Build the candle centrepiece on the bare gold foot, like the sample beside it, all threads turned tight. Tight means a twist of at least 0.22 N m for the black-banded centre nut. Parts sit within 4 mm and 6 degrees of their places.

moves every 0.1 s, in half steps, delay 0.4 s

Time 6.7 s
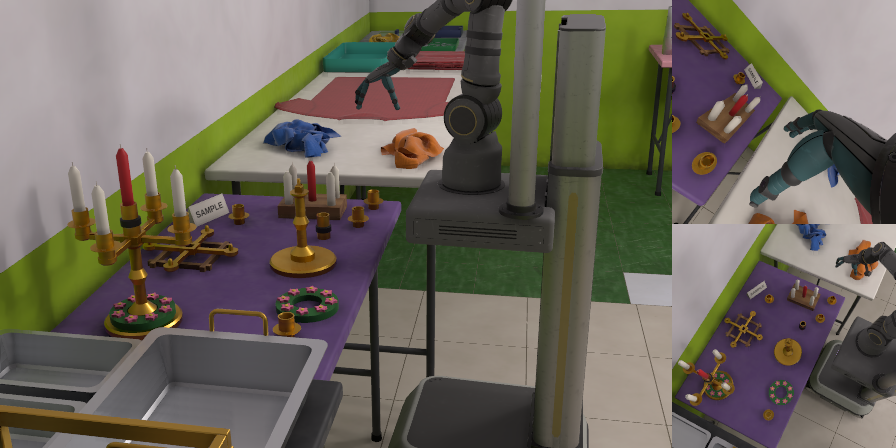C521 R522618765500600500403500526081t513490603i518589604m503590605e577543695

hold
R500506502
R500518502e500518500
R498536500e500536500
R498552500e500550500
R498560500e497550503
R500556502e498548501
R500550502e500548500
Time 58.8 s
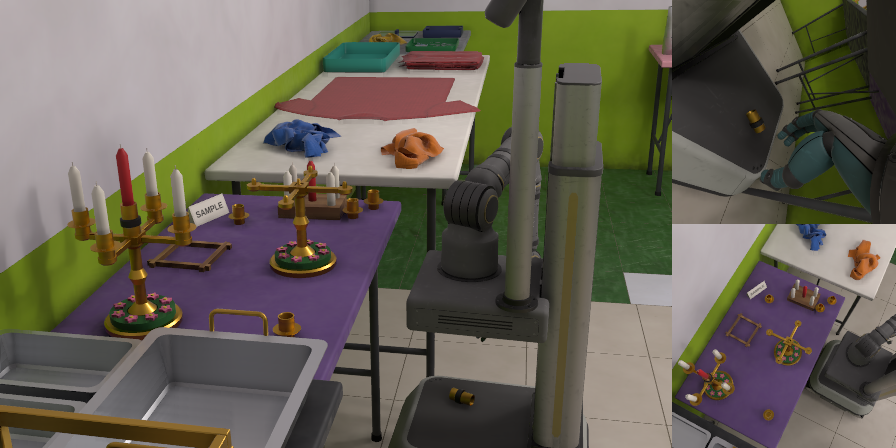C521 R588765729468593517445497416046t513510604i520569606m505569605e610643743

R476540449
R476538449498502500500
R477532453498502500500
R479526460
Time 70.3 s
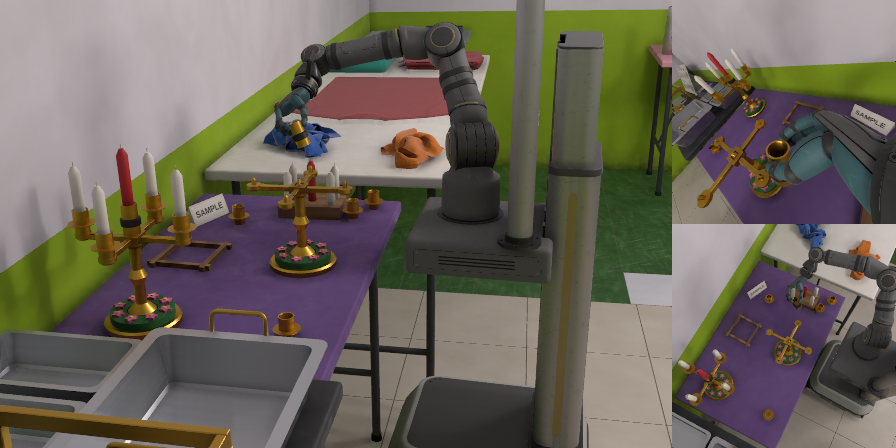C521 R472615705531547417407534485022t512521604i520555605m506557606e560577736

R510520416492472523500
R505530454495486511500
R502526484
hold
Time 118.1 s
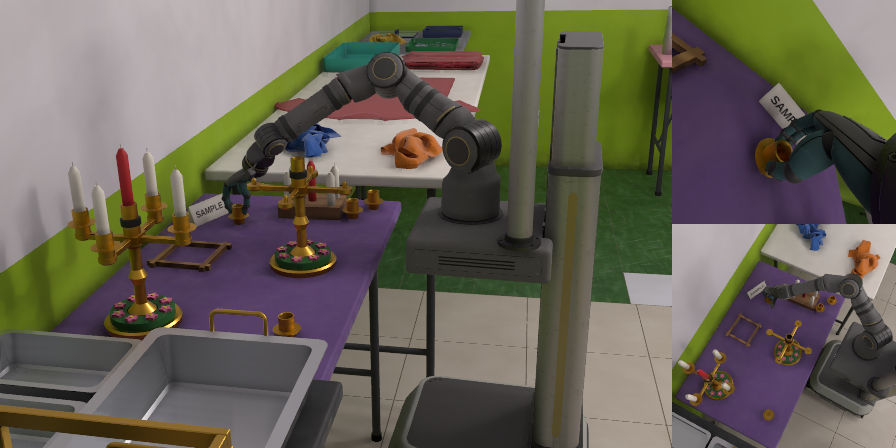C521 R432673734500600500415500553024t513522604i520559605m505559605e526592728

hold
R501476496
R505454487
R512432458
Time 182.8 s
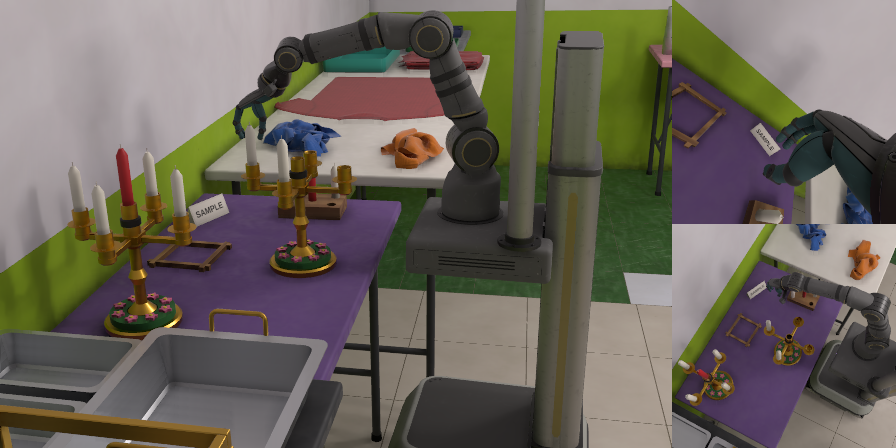C521 R447623719499600500413499549033t513517604i520562605m505563605e548564694

R532562545500526500500
R515546522
R504526507
hold
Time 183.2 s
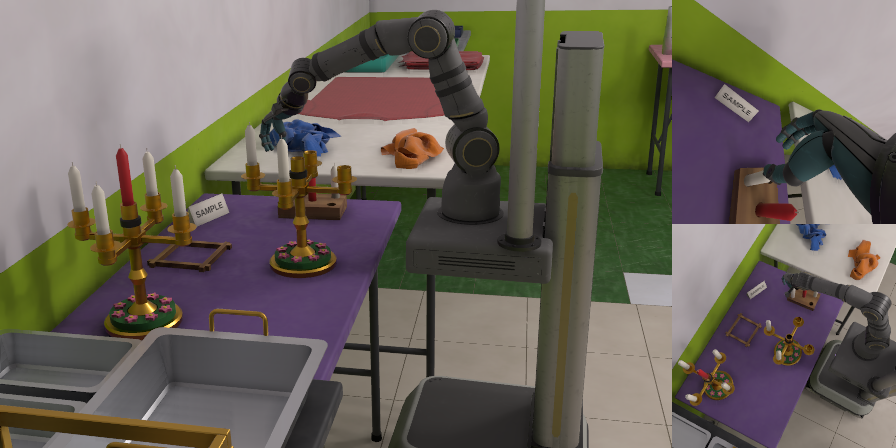C521 R459637738500600500435500576033t513517604i520562605m505563605e547564695

hold
hold
hold
hold
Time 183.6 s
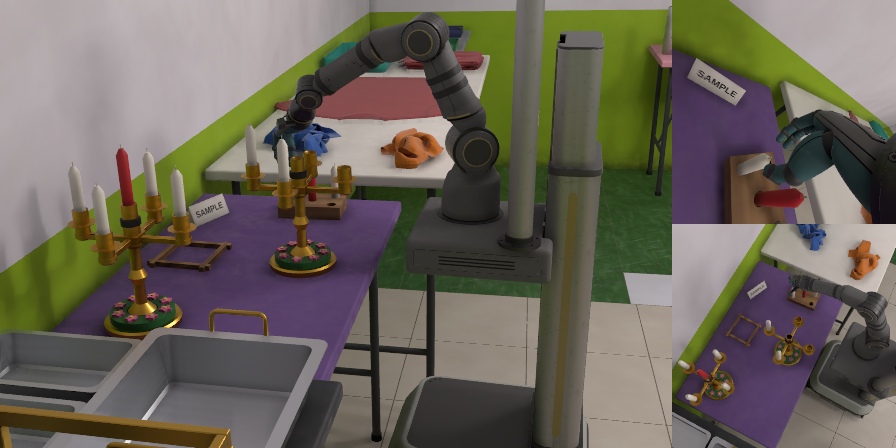C521 R463646744500600499444500583033t513517604i520562605m505563605e544565695

hold
R500518500
R500536500t500506499i500498500m500497499
R500552500t500502500i500499500m500498500
R500554502t500505500i500499500m500498500
R500552500t501511498i499495499m500495499
R500542500t500501500i500499500m500499500
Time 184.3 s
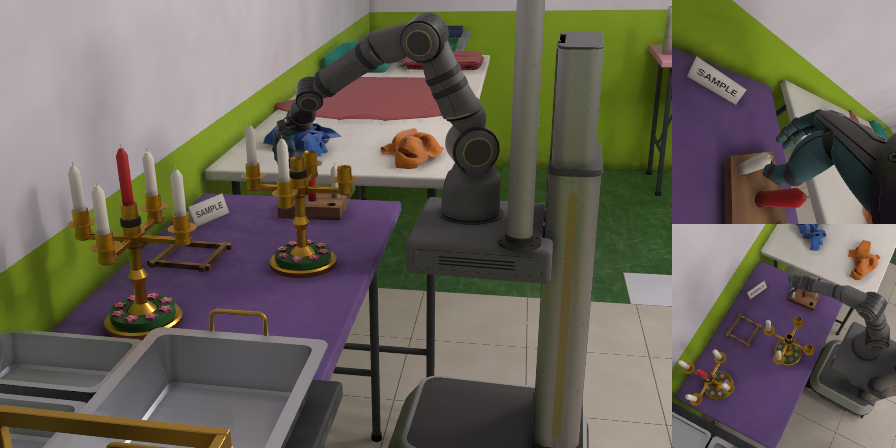C521 R463648744500600500444500583033t513517604i520562605m505563605e544565695

R500526500t499496501
Rm500502501
hold
Rt500502500i500499500m500498500
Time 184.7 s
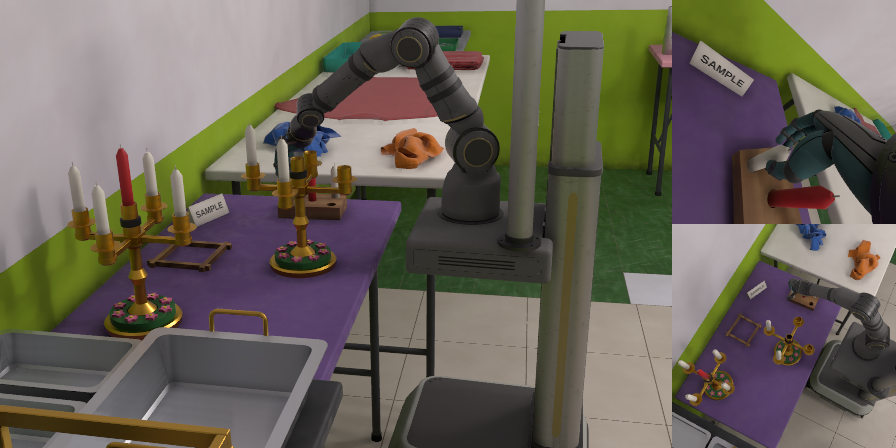C521 R463658744500600500444500583022t514525603i519559604m505559604e539568694

Rt500506500i500493501m500492500
Ri500490501m500490500
Rt500505500i500493500m500495500
Rt500500499i500494500m500499500
Rt501509497i499497498m500497498
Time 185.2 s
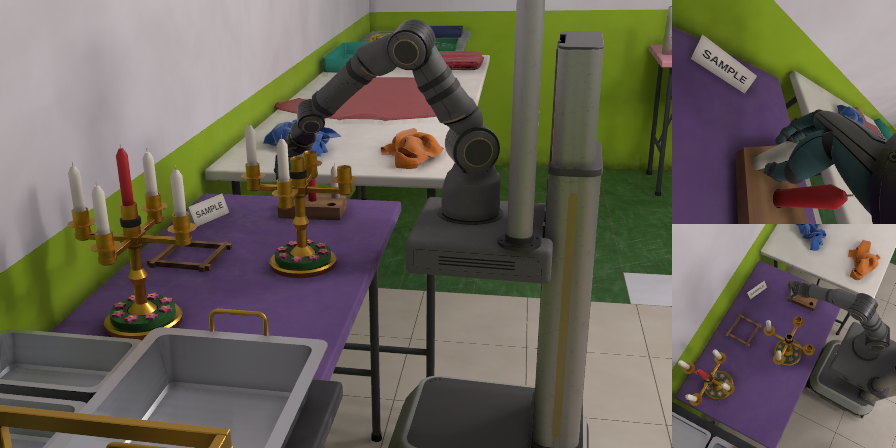C521 R463660744500600500444500583028t513519605i520560605m505560605e537569693

Rt501516495i499494498m500493497
Ri499494497
hold
Rm499493497
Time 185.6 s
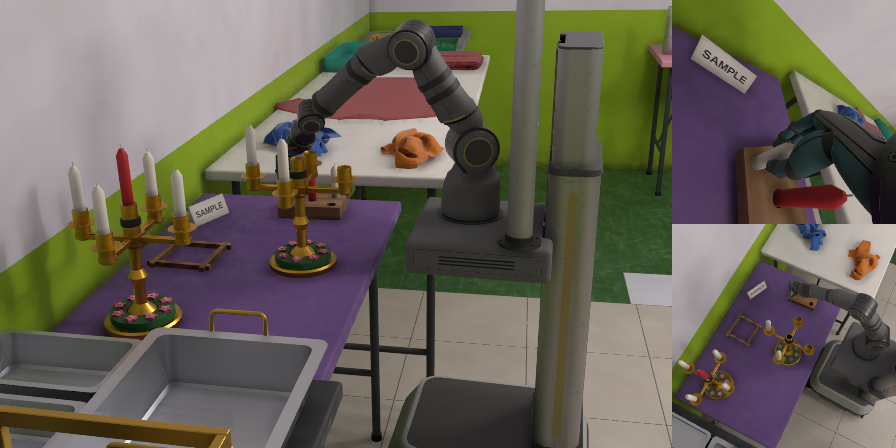C521 R463660744500600500444500583017t513523605i520552606m505553606e537569693

hold
hold
R500474502
R503448497
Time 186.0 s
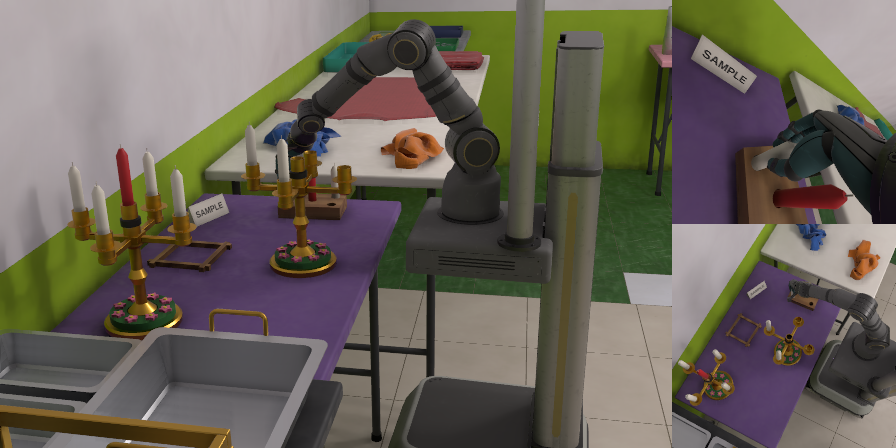C521 R463660744500600500444500583014t513526604i520551605m505553605e537569693

R520422478
R538414454
R559414428
R574424409500500498500t502516495i499493498m500492497
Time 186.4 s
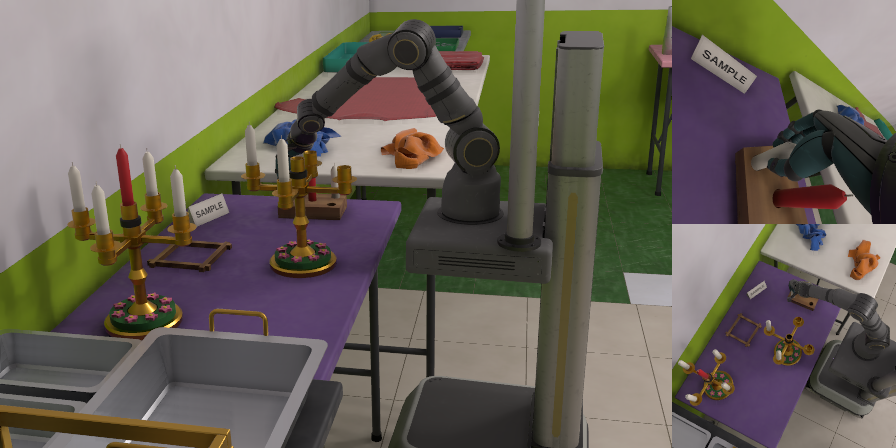C521 R463659744500600500444500583014t513526604i520551605m504552605e538569694

R581430398t502518494i498492497m500491496
R583432397t502520493i498491497m500490496
R583430397
R583430397
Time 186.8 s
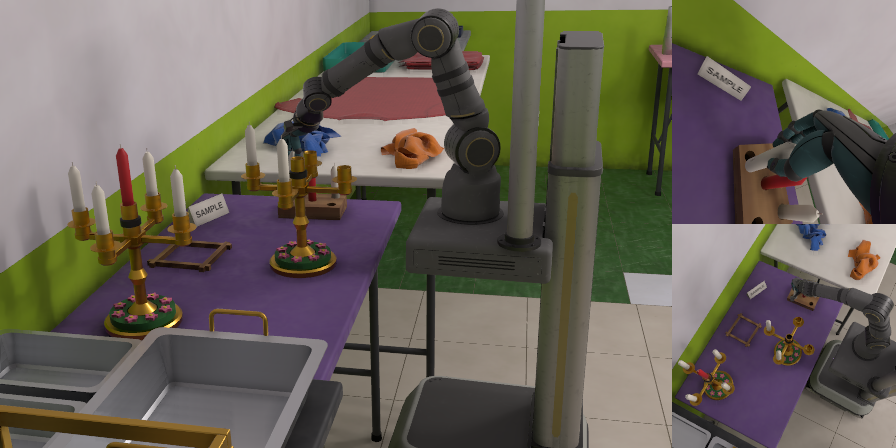C521 R469644737499600500444500583014t513526604i520551605m504552605e553562693

R578430393
R570430390
R560430383
R549430378
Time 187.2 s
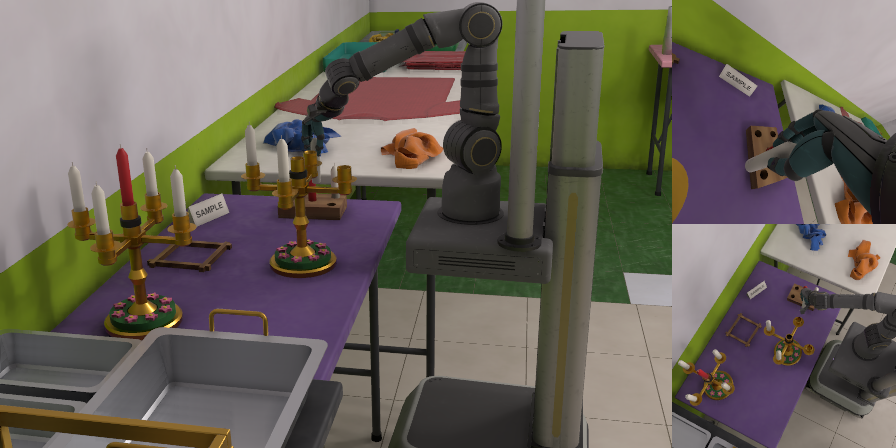C521 R484631718499600500444499583013t513526604i520551605m505552605e576560699

R527430373
R509432370
R492438372
R485450385
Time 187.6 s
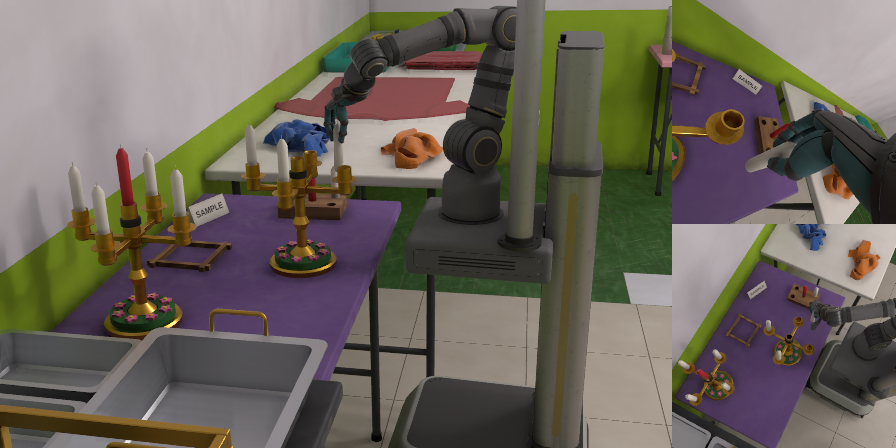C521 R497618698499600500444499583013t513526604i520551605m505553605e588563703

R486476414
R489500446
R494510474
hold
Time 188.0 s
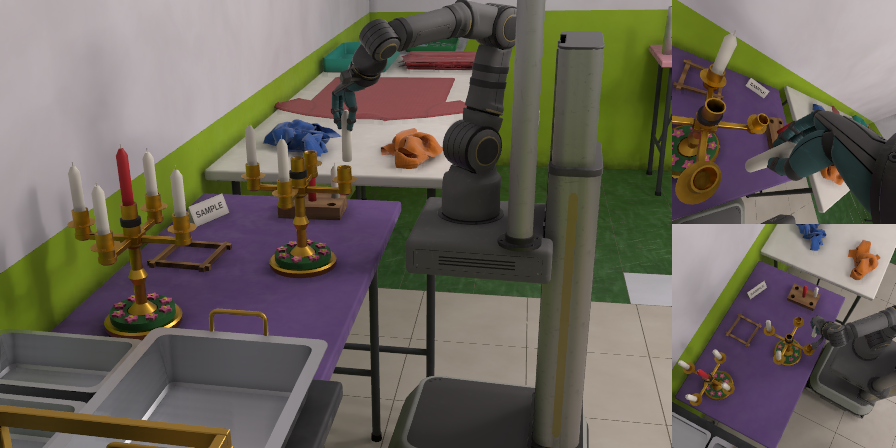C521 R501605674500600500444499583013t513526604i520551605m505553605e582561699

Rt501516495i499492498m500491496
Rt500513496i499494498m500492497
hold
hold
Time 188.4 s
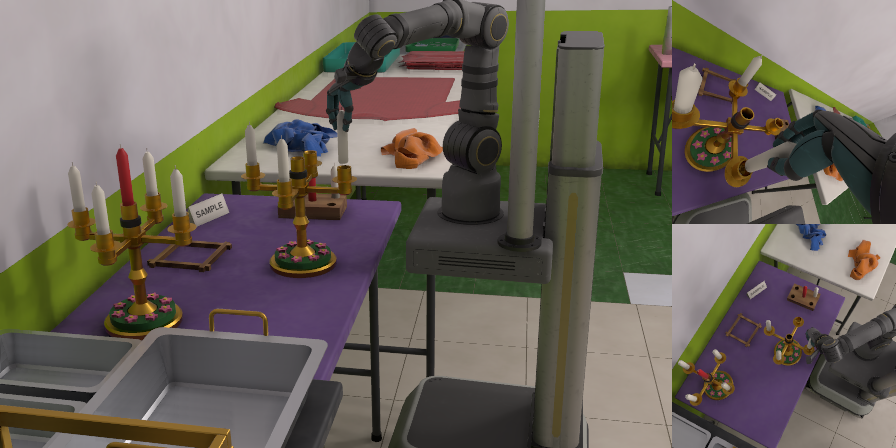C521 R499603661500600500444500583013t513526604i520551605m505553605e574560693

hold
R500502502
R501506502502500500500
R501510502
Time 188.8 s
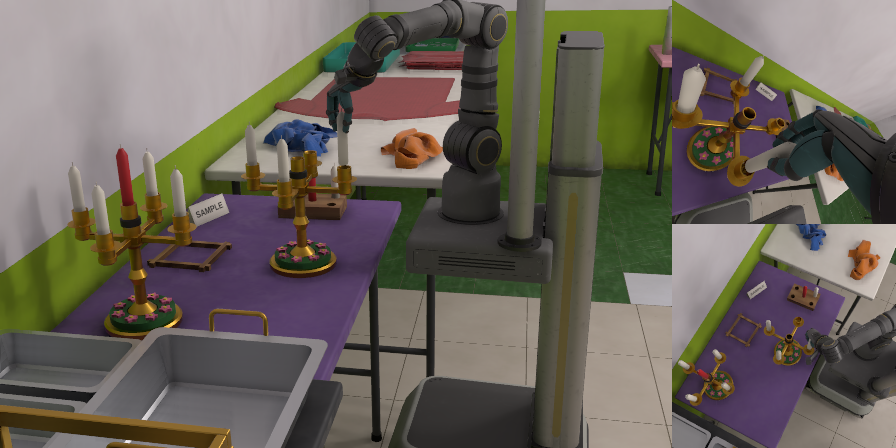C521 R499604661500600500444500583013t512526604i520551605m505553605e574560693

R501510502
R500512502500502500500
R500512502
R498512501
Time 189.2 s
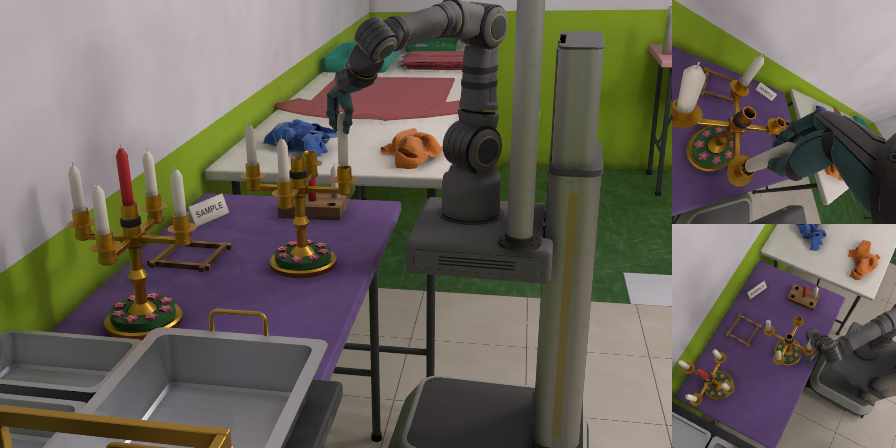C521 R499604661500600500444500583013t512526604i520551605m505553605e574560693

R498512501
R500512502
R500512502
R500510502
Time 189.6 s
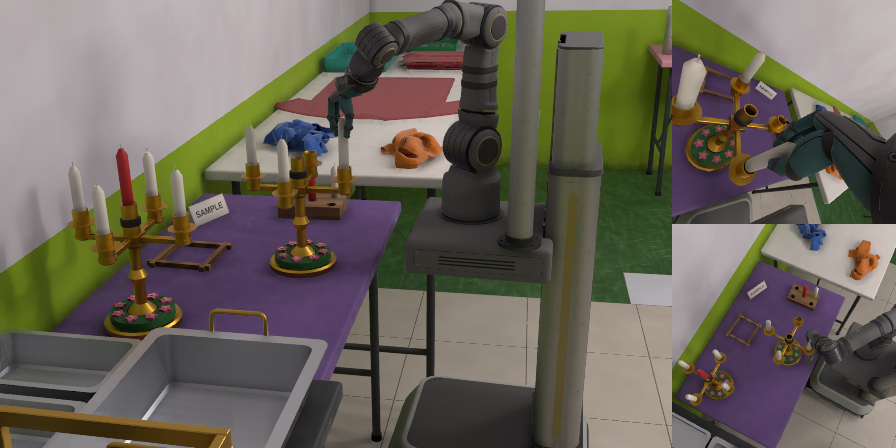C521 R499607661500600501445499583013t512526604i520551605m505553605e574560693

R500512502
R500512502
R500512502
R500510502
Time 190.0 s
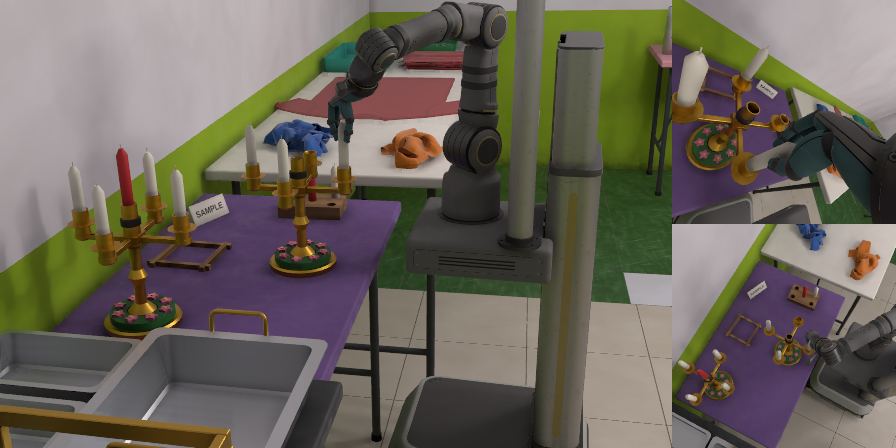C521 R499609661500600501445499583013t512526604i520551605m505553605e574560693

R500512502
R498512501
R498514501t502514495m500491496
R500514502t502516494i499493497m500490495
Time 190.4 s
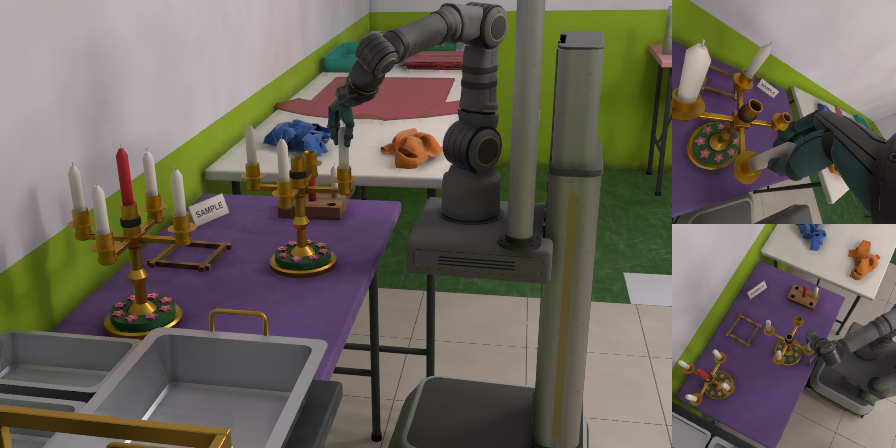C521 R499611661500600501445499583013t512526604i520551605m505553605e574560693

R500498502t502520493i499491497m500489495
hold
Ri498492498
hold
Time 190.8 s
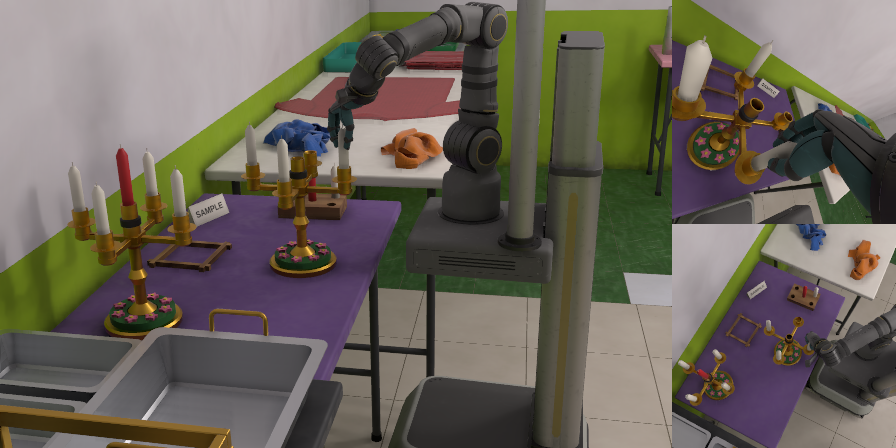C521 R499613661499600501445499583013t512526604i520551605m505552605e574560693

hold
hold
Rt501512496i499495498m500493497
Rt500502500i500499500m500499500
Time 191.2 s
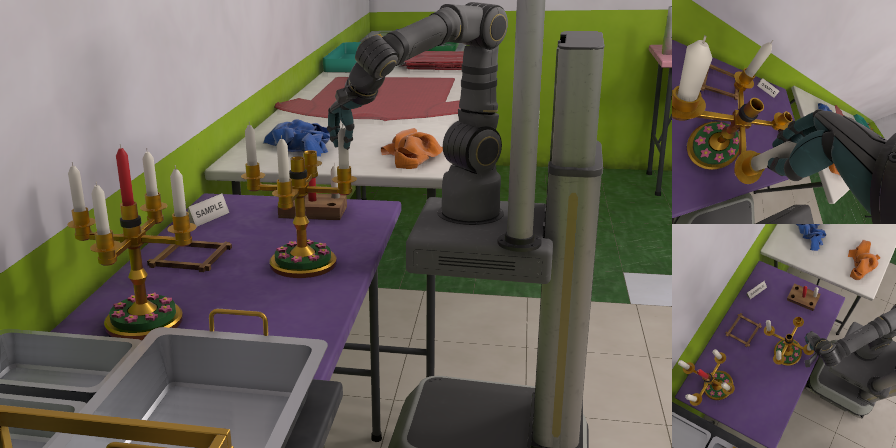C521 R499612661500600501445499583013t512526604i520551605m505552605e574560693

Rt500499500i500501500m500501500
Rt500499500i500502500m500502500
Rt500499500i500502500m500502500
Rt500498500i500503500m500502500
Rt500495500i500506500m500505500
hold
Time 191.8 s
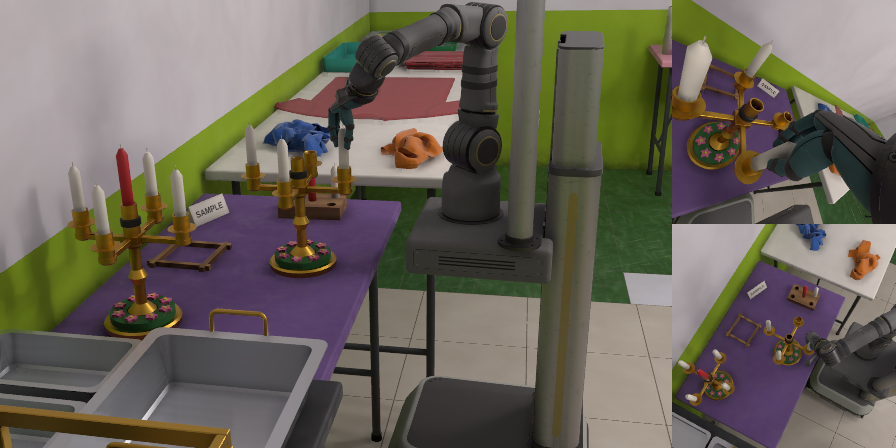C521 R499612661500600501445499583015t512524604i520552605m505553605e574560693

Rt500497500m500503500
hold
R500492502
R500470502
